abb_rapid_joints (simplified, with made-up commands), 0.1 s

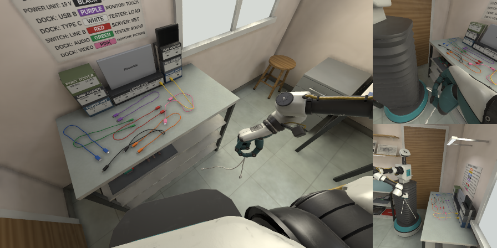R joints -28 103 121 141 -50 -55, 248 -287 970, -44 20 -88, 41 91 0, 0, tips 17 39 107, 20 48 107, 7 44 63, -10 43 56, -22 42 51. Torso joints 396. Base. Head -13 52. Camera 69 -22 1490, 58 -13 -80, -22 -98 0
MoveAbsJ [-28.5,103.4,120.5,141.1,-49.8,-55.2], v10, fine, tool0;
g_MoveTo 0.0;
Set_thumb [17.1,38.7,107.2];
Set_index [19.8,47.7,107.4];
Set_middle [6.9,44.5,62.8];
Set_ring [-10.5,43.3,56.1];
Set_little [-21.9,41.8,50.9];
Set_torso [395.7];
Set_base [0.0,0.0,0.0];
Set_head [-12.7,52.4];

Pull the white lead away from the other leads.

MoveAbsJ [-29.2,104.6,120.3,142.6,-49.1,-56.4], v60, fine, tool0;
g_MoveTo 0.5;
Set_thumb [20.6,60.5,91.2];
Set_index [24.6,29.1,90.9];
Set_middle [6.9,44.5,63.2];
Set_ring [-10.7,43.5,56.0];
Set_little [-21.6,41.9,50.9];
Set_base [-0.1,0.0,0.0];
Set_head [-12.8,52.4];
